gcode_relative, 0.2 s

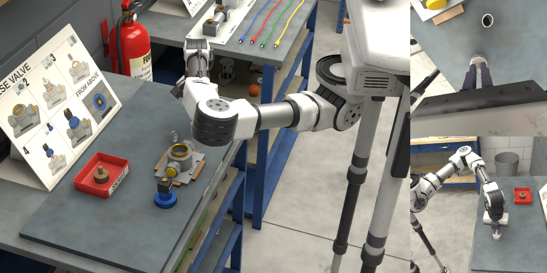R 605 -162 939, 0 0 -100, 92 -40 0, 11. Base. Camera 480 1257 1997, 6 -78 -62, -100 -7 0

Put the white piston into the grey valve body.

G91 G1 X0.7 Y1.4 Z29.8 A0.0 B0.0 C0.0 S0.0
